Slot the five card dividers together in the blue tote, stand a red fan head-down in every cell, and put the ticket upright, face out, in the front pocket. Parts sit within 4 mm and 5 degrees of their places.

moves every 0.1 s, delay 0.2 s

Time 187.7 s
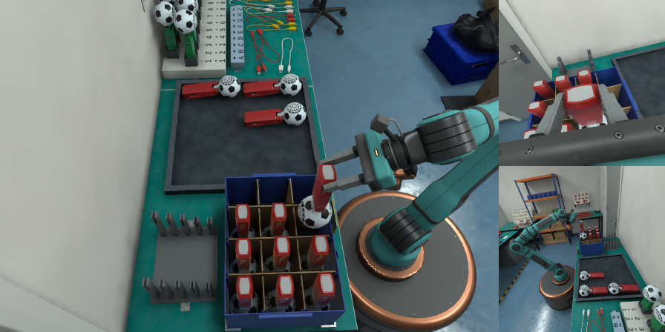C556 R538659350415553497496500600048

R500500500
hold
hold
hold
hold
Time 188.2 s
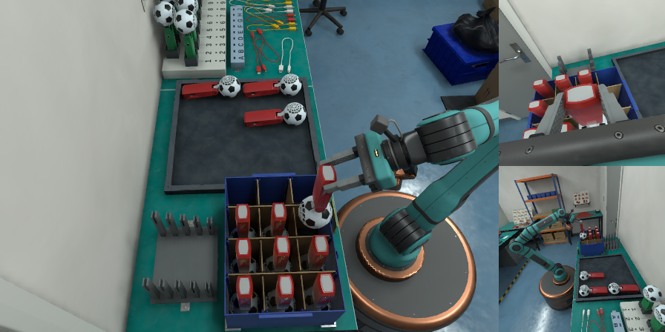C556 R537659350415553497496500600048

hold
hold
R500500500
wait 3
R501508500
R501520500
R502538500
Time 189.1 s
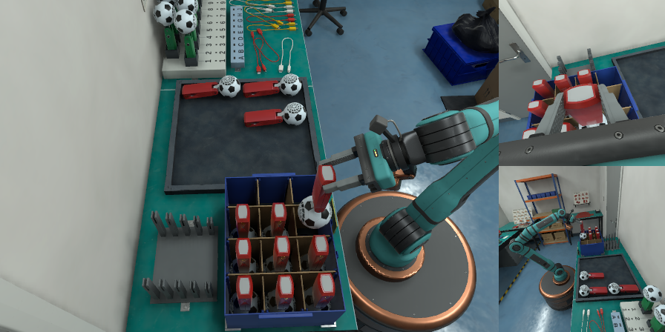C556 R537660351415553497496500600048

R502550499
R501560499
R501563499
R501561500
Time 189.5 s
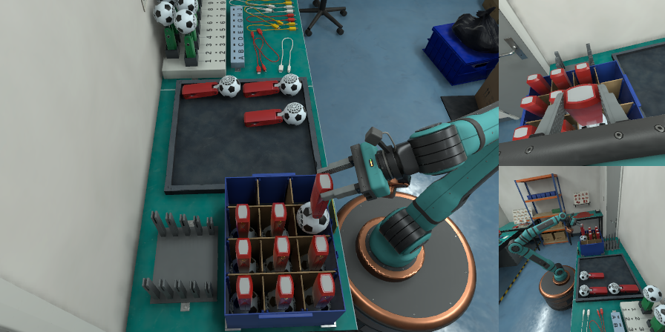C556 R538673351415553497496500600048

R501556500
R501544500
R501531500
R501516500
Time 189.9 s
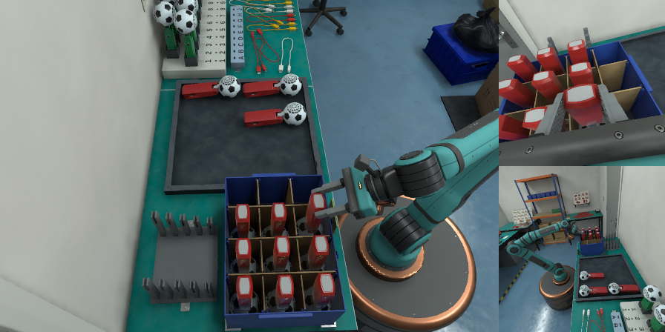C556 R537695351415553497496500600048

hold
hold
hold
R500499500500500500500
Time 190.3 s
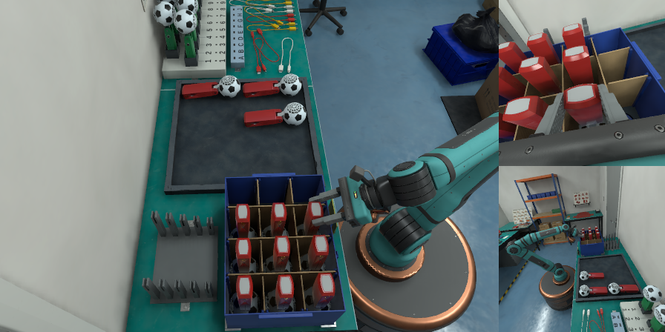C556 R538700351415553496496500600048

hold
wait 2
R500500499500500500514
hold
hold
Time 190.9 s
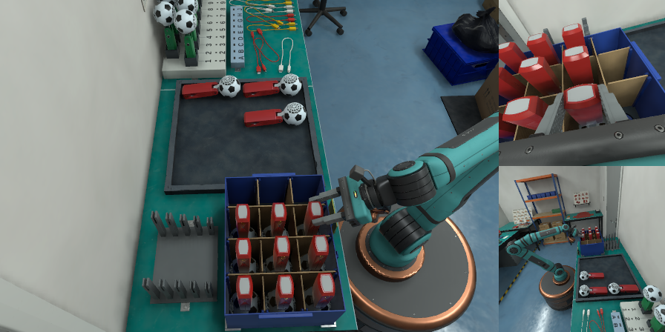C556 R538700351415553496496501600048

hold
R501498500
R501485501498508500500
R501468504495518500500
R498455512492529499500
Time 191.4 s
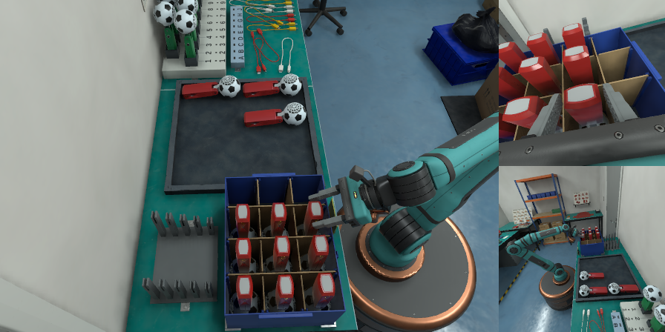C556 R538700351415553497497501600062

R494454524489537499492
R489461540488542499500
R485470553488544499500
R482481566488545499500
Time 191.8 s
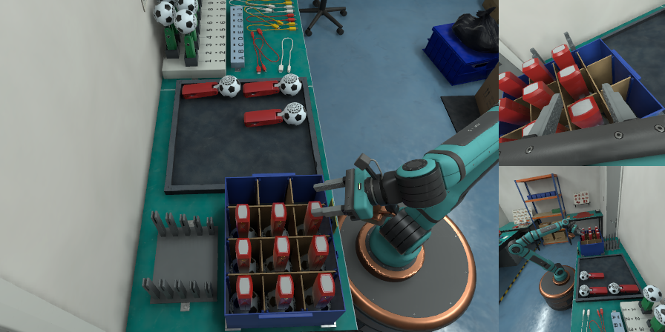C556 R536685358420555524536513592054

R480490574488545499500
R477501578489545499500
R475510578489545498500
R474519576490545498500
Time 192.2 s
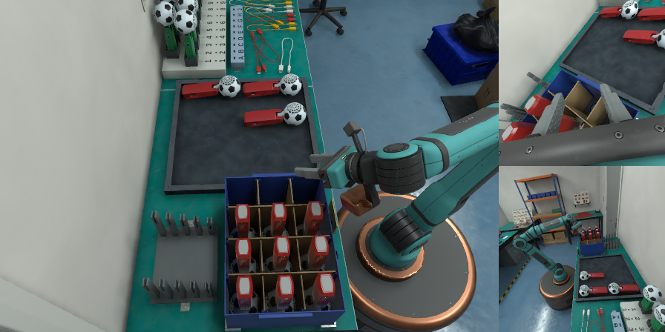C556 R530680379439562549574523563054

R473525573489545498500
R473529570490545498500
R472533567490545498500
R472536565490545498500
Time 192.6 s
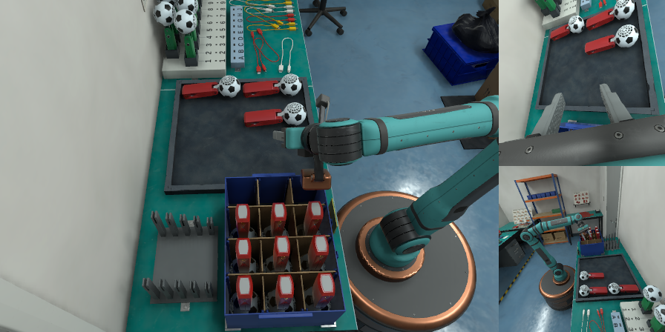C556 R519688408477572565596526506054

R472539563491545498500
R472540561491545498500
R472541559491544498500
R471542558490544499500
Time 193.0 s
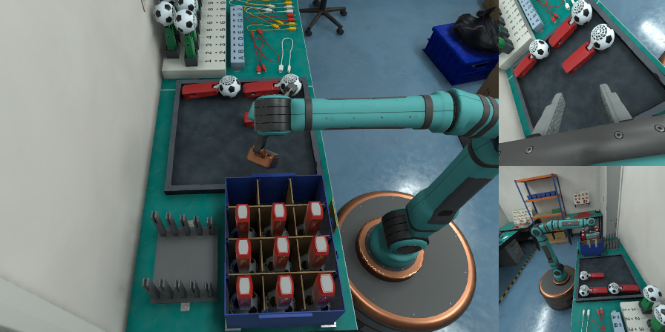C556 R508701430513580558585521452054

R471542556490544499500
R471542554490544499500
R472541551491543498500
R475536545491539498500
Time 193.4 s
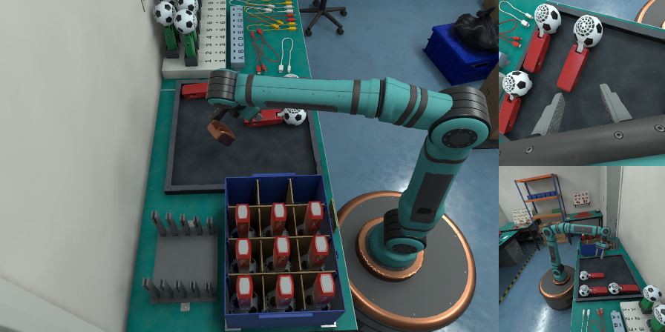C556 R499715447537585536553512416054

R478530538493533499500
R486519524495522500500
R494509511498511500500
R499501501
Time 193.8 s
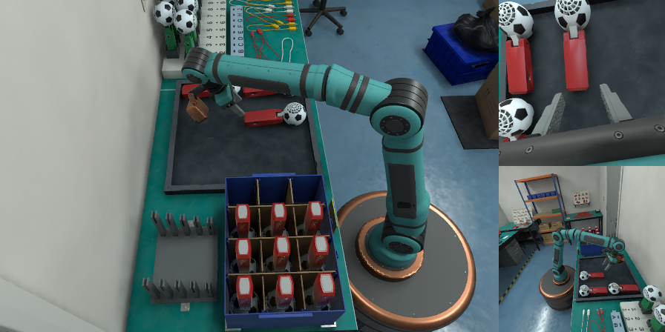C556 R489728463549587506510502400054

hold
hold
hold
hold
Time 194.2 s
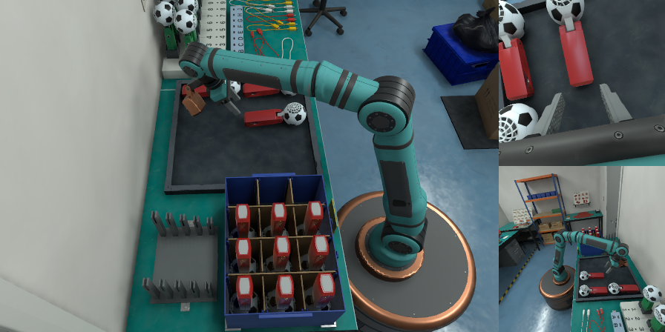C556 R488729465550587503504500400054

hold
hold
hold
R501498498
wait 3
R506508500
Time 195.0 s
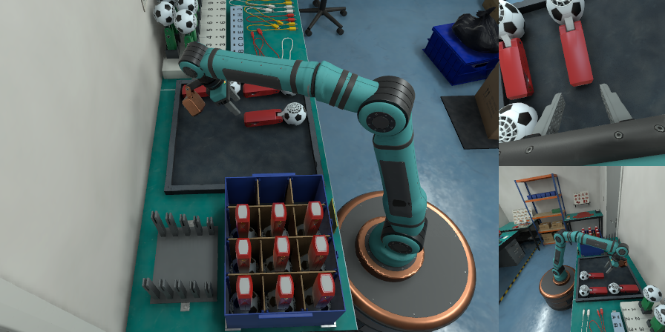C556 R488729465550587503504500400054

R512520500
R520535501
R524542501
R523539501
R518530500
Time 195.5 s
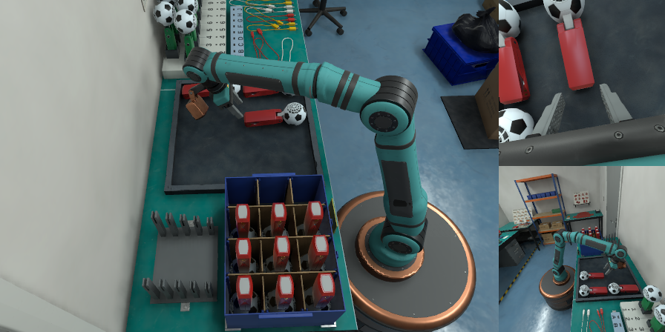C556 R493739465550587503504500400054

R511517499
R505508499
hold
hold
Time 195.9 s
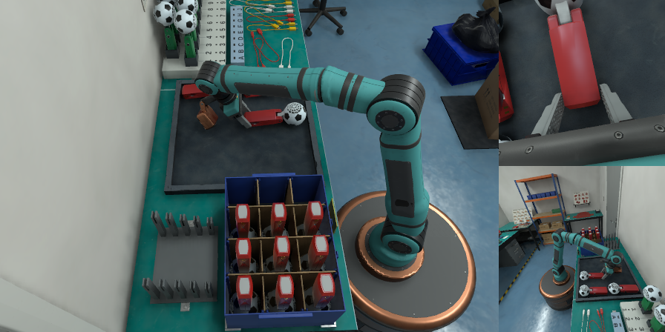C556 R498748465550587503504500400054

R501498499500500500460
R501498499500500500460
R501498499500500500460
R501498499500500500490
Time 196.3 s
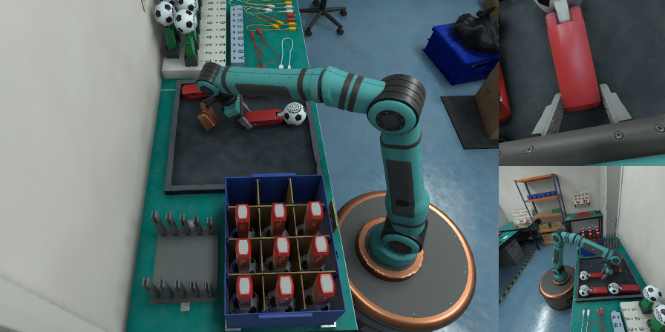C556 R498748466550587502504500400048

R501498499500500500490
R501498499500500500490
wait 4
R496482496502498505500
R492464491503495511500
R491444477504493518500
R494436463503493522500
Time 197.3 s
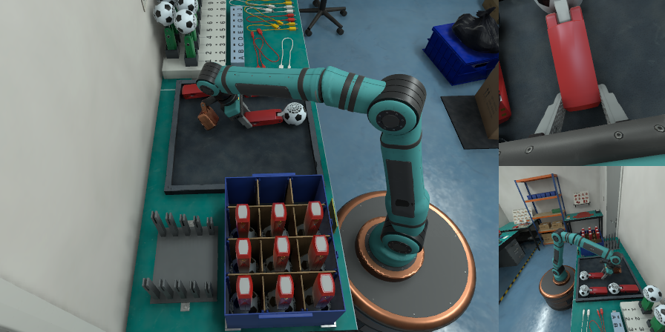C556 R497744465545589505507502400048

R495434452502494527500
R495434447501495530500
R495434446501496534500
R495434445500497536500
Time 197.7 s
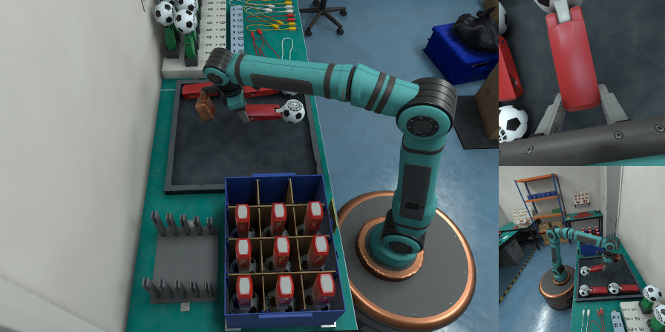C556 R495724452520597510513507401048

R495433444499497538500
R495432443499497539500
R495432443499497540500
R495431442498498540500
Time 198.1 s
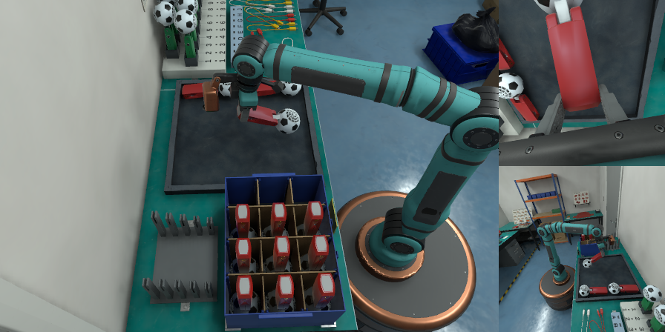C556 R493701433476597510512513402048

R496431441497498538500
R497431440496498536500
R499435437495499533500
R500440434494499530500
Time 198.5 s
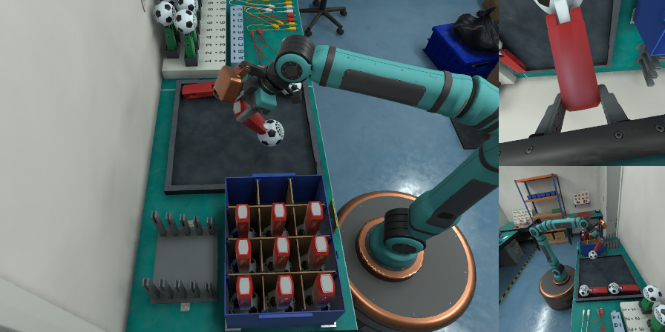C556 R491675410431572506507515401048

R502454428493499526500
R502469424492499521500
R503491429491499516500
R503506441490499510500
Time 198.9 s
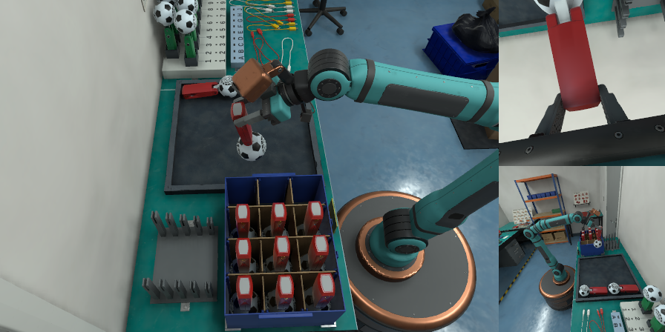C556 R491657386411546501504509400048

R503511464493499505500
R502507483496499502500
hold
hold
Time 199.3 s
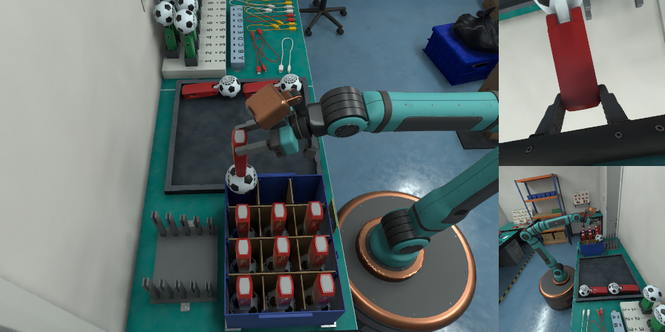C556 R492659371407537497504501400048

hold
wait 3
R501499501
hold
hold
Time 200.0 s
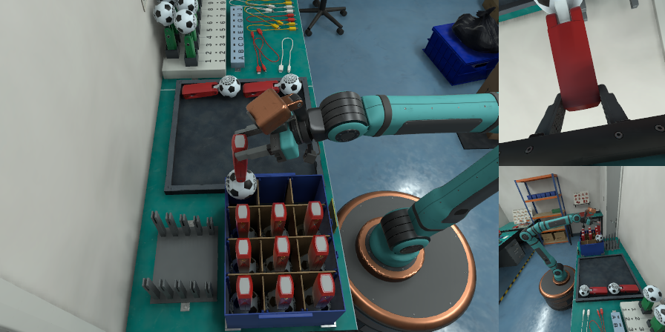C556 R492660371407537496504500400048

hold
R502509500
R502520500
R503538500
R502548500
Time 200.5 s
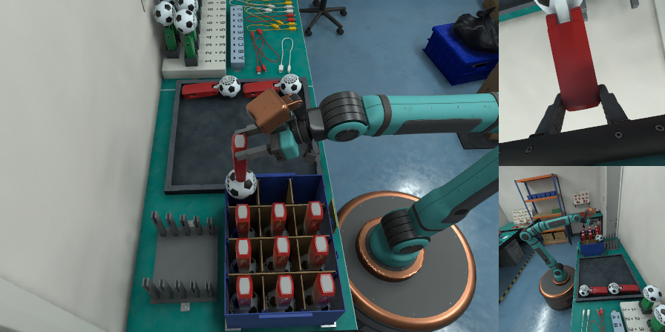C556 R492663371407537496504500400048

R502559501
R502562500
R502561500
R502555500
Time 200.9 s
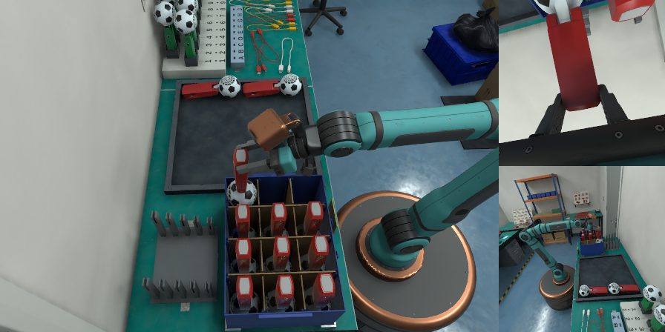C556 R492682371407537496504500400048

R501543500
R501530500
R501515500
hold
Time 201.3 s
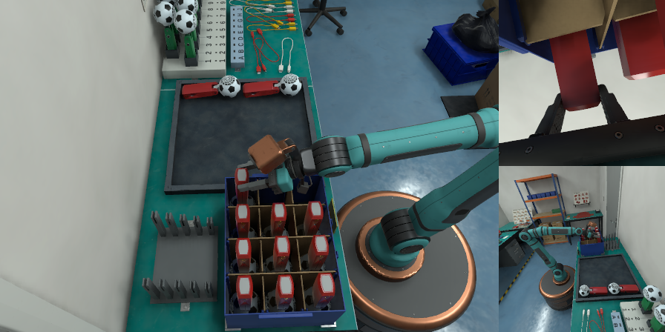C556 R492698371407537496504500400048

R501500500
hold
hold
R501499500
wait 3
R501499500500500500514
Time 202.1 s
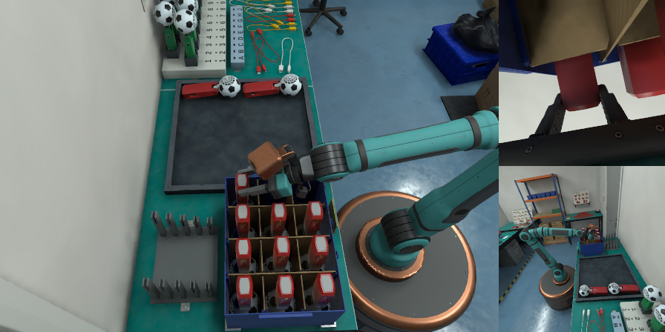C556 R492701371407537496504500400048

hold
hold
hold
R501497500
